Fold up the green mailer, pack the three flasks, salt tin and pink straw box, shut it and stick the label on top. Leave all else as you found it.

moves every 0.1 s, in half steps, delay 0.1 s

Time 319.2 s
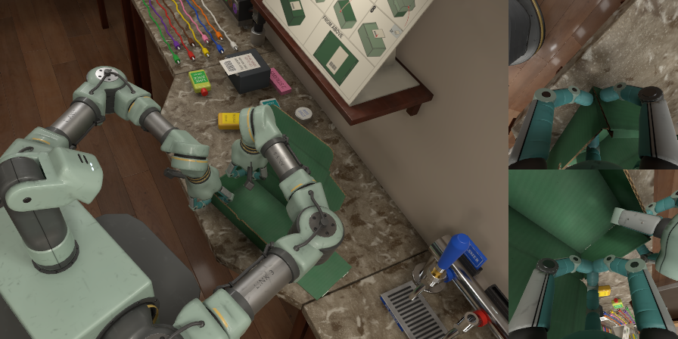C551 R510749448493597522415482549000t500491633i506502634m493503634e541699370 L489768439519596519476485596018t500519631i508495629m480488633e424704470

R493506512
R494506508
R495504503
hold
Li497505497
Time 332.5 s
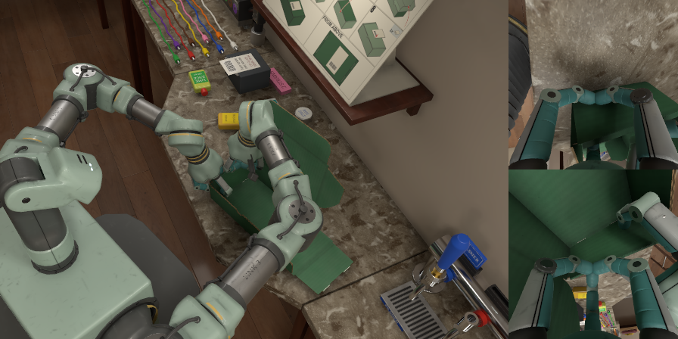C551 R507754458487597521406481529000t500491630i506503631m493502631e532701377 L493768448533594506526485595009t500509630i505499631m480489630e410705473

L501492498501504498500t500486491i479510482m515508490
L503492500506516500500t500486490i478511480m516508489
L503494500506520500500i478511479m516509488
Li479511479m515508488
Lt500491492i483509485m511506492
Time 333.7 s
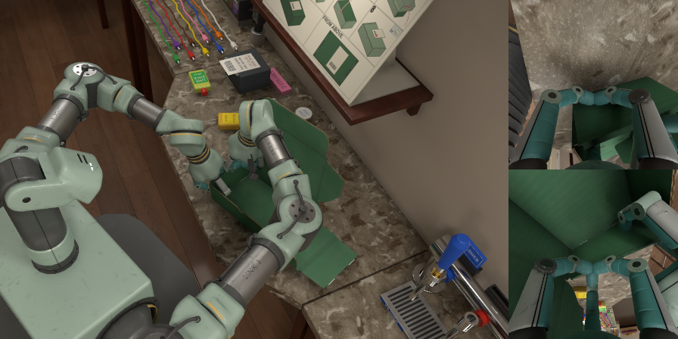C551 R507754458487597521406481529000t500491631i506503631m493502632e532701377 L494768449533594505535482592006t500507631i505498631m482491630e410704473

R500504497 L501496496500504500500t500488490i480511481m515507489
R501508496 L503496497501508498500t500492493i484509486m510505493
L504496498506518500500t500491492i483509485m511505492
R501508496 L504496498508526499500t500491493i484509486m510504493
L504496498507522501500
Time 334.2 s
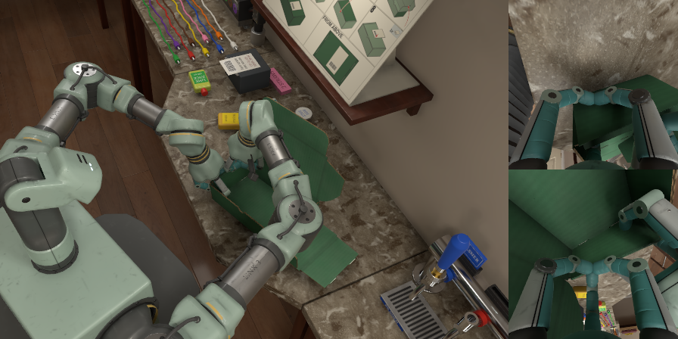C551 R507754458487597521406481529000t500491631i506503631m493502631e533701377 L494768448534594505540481590006t500507631i504498631m481491630e410704473

Lt500491492i483509484m512505491
L504496498503506500500t500489491i481511482m515506490
Lt500488489i480512479m517507487
Lt500487488i479512478m518508486
Rt500501500
Lt500487489
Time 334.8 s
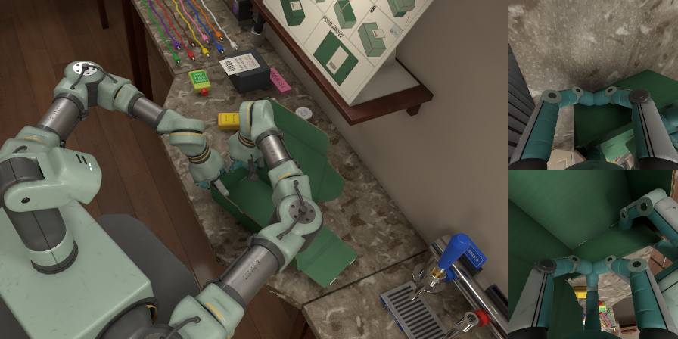C551 R507754458487597521406481529000t500491631i506503631m493502631e533701377 L494768449533594505547479586006t500507630i504498631m481492630e411703473

hold
Rt500501501
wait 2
R500512497 Lt500489490i480511481m516506489
R500518497 Lt500490491i482511483m514506490
R500522497 Lt500491492i483510484m513505491
R500528497498502499500i498499500 L503500497t500491493i483510485m513504492
R500532497 Li484509486m512504492
R500536497 L503502497t500492493
R500538497 Lm511504493
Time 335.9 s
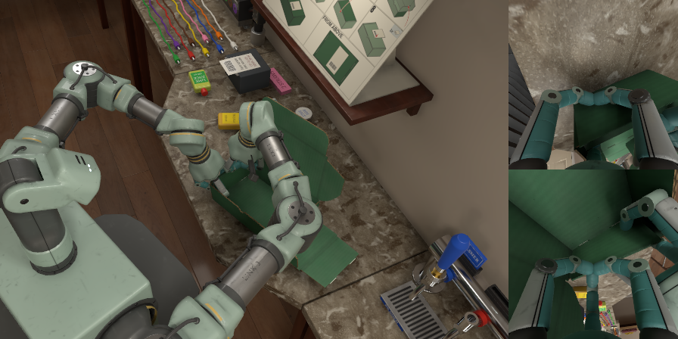C551 R507755458487597522406481529000t500492630i506504630m493503631e533702377 L494768449534594505546479586006t500507631i504498631m481492630e411703473

R500538497 Li485509487
R500538497 Lt500492494m511503493
hold
Rm502498501
Rt500499502
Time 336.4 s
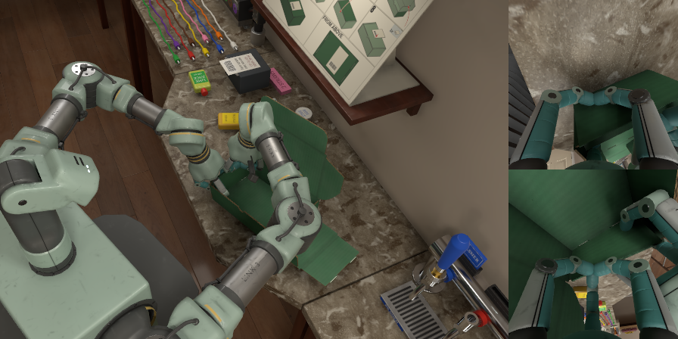C551 R507755458487597522406481529000t500493629i505505629m493503630e532702377 L494768449534594505546479586006t500507631i504498631m481492630e411704473

hold
hold
hold
hold
hold
Ri500497501
hold
Lt500493494
Ri500497502
hold
hold
hold
hold
Rt500498503
hold
hold
hold
hold
hold
hold
hold
hold
Rm501498502
Ri501498502
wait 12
Rt500498503
Li486508488m510502494
R502534494 L503504497t500494495i488507490m508501495
R504532493 L501504498t500495496i489506491m507501496
R506532492 Lt500496497i490506492m506500497
R506532492 Li490506493m505500497
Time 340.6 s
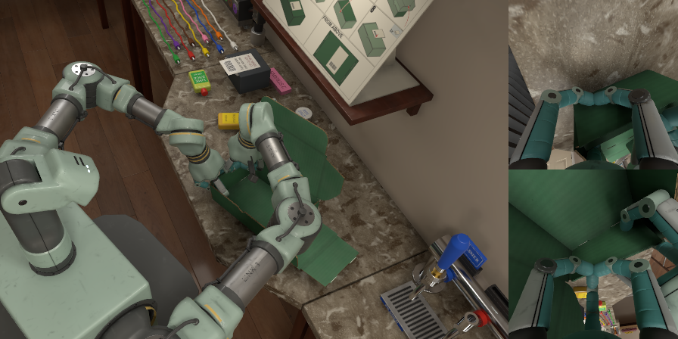C551 R507755458487597523406481529000t500492628i505505628m493503629e533702377 L494768449534594505546479586006t500507630i504497631m480492630e411704473

R506534492 L500506500t500497497
R505538494m500498502 Li491505494m505500498
R504540493 L498506499
R502544494 L498506499t500496498
Ri502497502 Lm504500499
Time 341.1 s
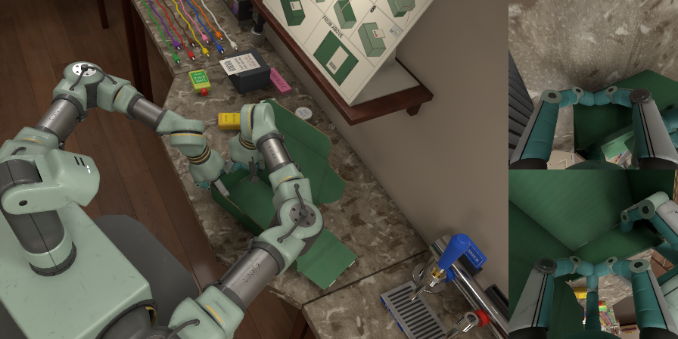C551 R508755457487597523406481529000t500492628i505505628m492503629e533702377 L494769449534594505547478586007t500508630i504498631m480491630e411704473

hold
Li492505494
Ri502497503
Lt500497498
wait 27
Ri503497503
hold
hold
hold
Rt500498504
hold
hold
R502544494
R502548494
R504550493
R504554493
Rt500498504m500497503
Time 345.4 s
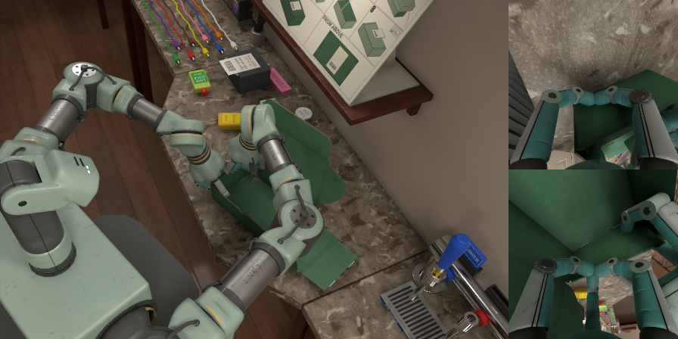C551 R508756457487596523406480529000t500493627i505506627m492504628e534703376 L494769449534594505547478586007t500508631i504498631m480491630e411704473

R504556493
Rm500497503
hold
hold
hold
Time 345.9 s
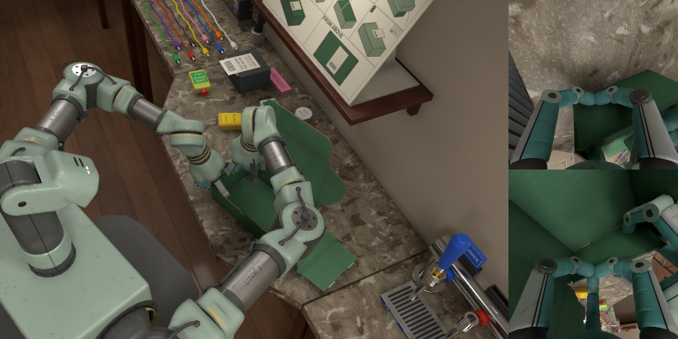C551 R508756457487596524406480529000t500493627i505506627m492504627e534703376 L494769449534594505546478586007t500508631i504498631m480491630e411704473

hold
hold
hold
hold
hold
Rt500498505
hold
Rt500499504
hold
hold
hold
Ri502496503
Ri502496504
hold
hold
hold
hold
hold
Rm501497504
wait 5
R498548496
R498542496
R497536497
R497530497t500499504
R496522499m501497503
R496516499
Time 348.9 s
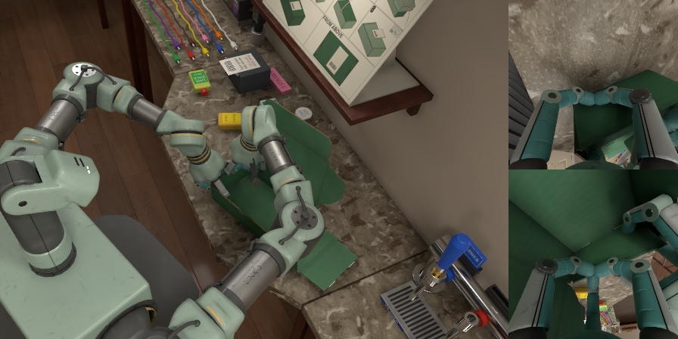C551 R508756457487596523406481529000t500493628i505506628m492504628e534703376 L494769449534594505547478586007t500508631i504498631m480491630e411704473

hold
Ri501497502
R498518496
R498518496
hold
hold
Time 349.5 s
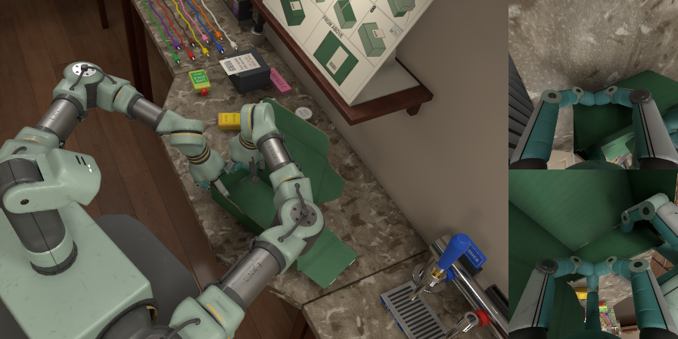C551 R508755457488597522406481530000t500493629i506504629m493503630e533702376 L494769449534594505547478586007t500508631i504498631m480491630e410704473

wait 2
R497514497 L498502499
R497510497t500499502 Lt500492495i486508489m510503495
Ri501498501 L498500499t500487490i480511480m517507489
R498510499 Lt500486488i479512478m518508487
Ri501499501 Lt500485488i478513477m520508487
R500510497m500499501
hold
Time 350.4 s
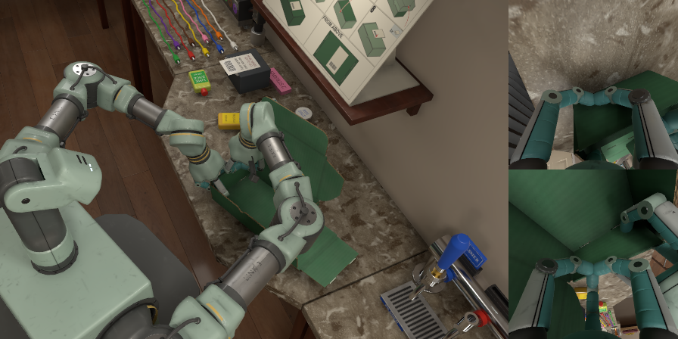C551 R508755458488597522406481530000t500493630i506504630m493503630e533702377 L494769449534594505547479586006t500507631i504498631m481492629e410704473

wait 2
R500516497
R501522496
R501528496 L500502497
R501532496 L500506497
R501536496 L500508497
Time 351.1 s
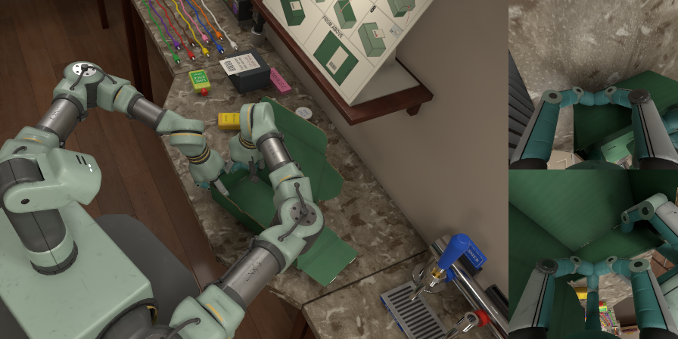C551 R508755458488597522406481529000t500493629i506504629m493504630e533702377 L494769449534594505547479586005t500507631i504498631m481492629e410704473

R501540493 L500510497
R501544493
R500546494
R500546494
Rt500498503
